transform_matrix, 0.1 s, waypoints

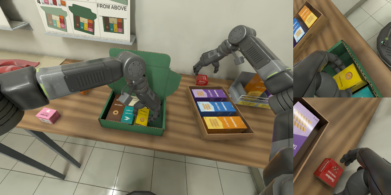R 551 -564 78, 12 -38 -92, 50 82 -28, 77, tips 15 1 125, 24 93 125, 7 93 126, -10 40 66, -21 39 59. L 411 -146 51, 13 24 -96, 48 83 27, 41, tips 15 -19 124, 24 -75 125, 6 -75 125, -10 -43 56, -22 -42 51. Base. Head -22 39. Camera 153 -35 466, 61 -29 -74, -36 -93 6
right matrix: -0.856 0.503 0.120 0.551 0.427 0.819 -0.384 -0.564 -0.291 -0.277 -0.916 0.078; gripper: 0.077; thumb: 0.015 0.001 0.125; index: 0.024 0.093 0.125; middle: 0.007 0.093 0.126; ring: -0.010 0.040 0.066; little: -0.021 0.039 0.059
left matrix: -0.868 0.479 0.129 0.411 0.496 0.834 0.241 -0.146 0.008 0.273 -0.962 0.051; gripper: 0.041; thumb: 0.015 -0.019 0.124; index: 0.024 -0.075 0.125; middle: 0.006 -0.075 0.125; ring: -0.010 -0.043 0.056; little: -0.022 -0.042 0.051
base: 0.000 0.000 0.000
head: -0.378 0.675

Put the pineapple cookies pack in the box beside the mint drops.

right matrix: -0.855 0.505 0.117 0.550 0.434 0.821 -0.371 -0.564 -0.283 -0.266 -0.921 0.078; thumb: 0.015 0.002 0.125; little: -0.022 0.039 0.060
left matrix: -0.864 0.486 0.133 0.411 0.504 0.830 0.237 -0.146 0.005 0.272 -0.962 0.050; gripper: 0.044; thumb: 0.015 -0.018 0.124; index: 0.024 -0.077 0.125; middle: 0.006 -0.077 0.125; ring: -0.010 -0.041 0.056; little: -0.021 -0.041 0.051
head: -0.371 0.675
